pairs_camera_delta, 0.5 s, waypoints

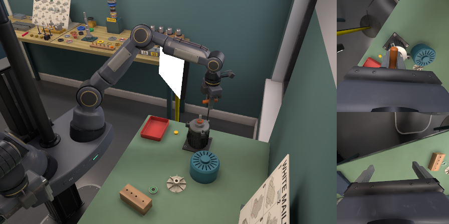R -380 281 717, 0 78 63, 52 -54 66, 110. L 186 -30 1173, 0 78 63, 25 61 -75, 15. Camera 1751, 0 -78 -63

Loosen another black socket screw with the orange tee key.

R: position x=+0 y=+0 z=+0 rotation rx=+0.0 ry=+0.0 rz=+0.0 | L: position x=+0 y=+1 z=+1 rotation rx=+0.1 ry=-53.3 rz=-43.0 grip=-15
